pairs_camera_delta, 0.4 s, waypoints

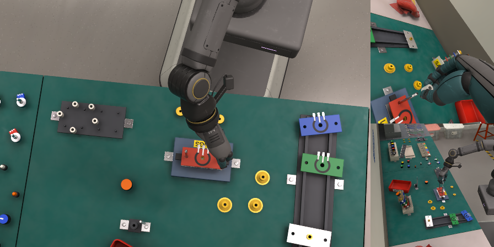R 75 59 1207, 7 24 97, 40 88 -25, 6, tips 13 30 105, 18 49 105, 3 48 105. Base. Camera 1344, -1 -21 -98

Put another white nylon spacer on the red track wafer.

position x=+2 y=+3 z=+19 rotation rx=+0.3 ry=-0.5 rz=+0.0 grip=-3 thumb thumb_x=+0 thumb_y=+2 thumb_z=-1 index index_x=+0 index_y=-2 index_z=-1 middle middle_x=+1 middle_y=+0 middle_z=+0
